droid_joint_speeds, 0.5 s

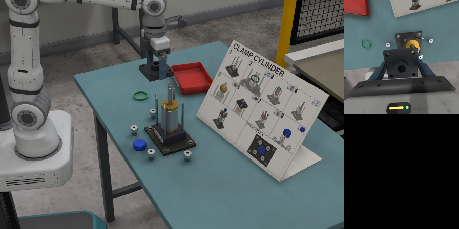R joints 8 1 98 0 80 -26, 475 -56 252, 0 0 -100, 31 -95 0, 84. Torso joints 390. Camera 336 -1386 1027, 12 81 -58, 99 -14 0

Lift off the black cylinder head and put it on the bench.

[-0.26, -0.15, 0.71, 0.00, -0.56, 0.26, 0.36, 0.000]
